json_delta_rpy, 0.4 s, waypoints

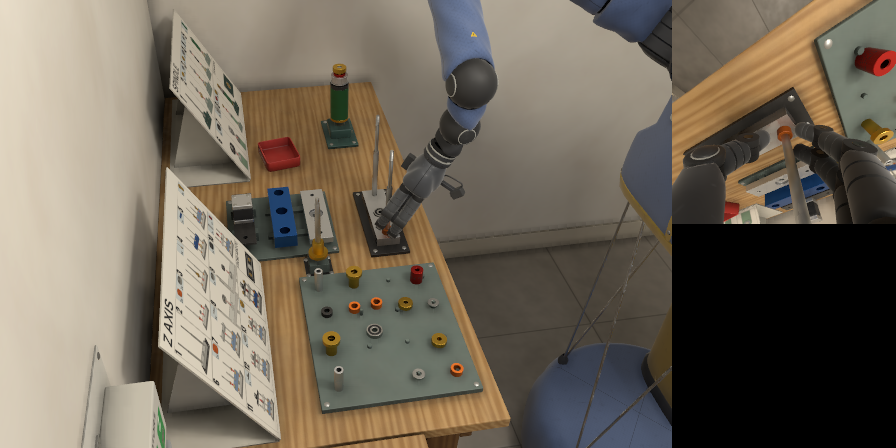R 664 -153 46, 42 -8 -90, 54 83 18, 31, tips 0 -30 177, 15 23 178, -15 23 178. Base. Camera 961 933 976, -12 -76 -64, -99 16 0

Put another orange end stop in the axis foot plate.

{"arm": {"position": {"x": -31.4, "y": 55.8, "z": 20.0}, "grip": 0.19, "thumb": {"thumb_x": 0.0, "thumb_y": 3.1, "thumb_z": -0.8}, "index": {"index_x": 0.0, "index_y": 1.0, "index_z": 0.0}, "middle": {"middle_x": 0.0, "middle_y": 0.2, "middle_z": -0.1}}, "base": {"forward": -0.1, "left": -0.8, "turn_left": 0.0}}
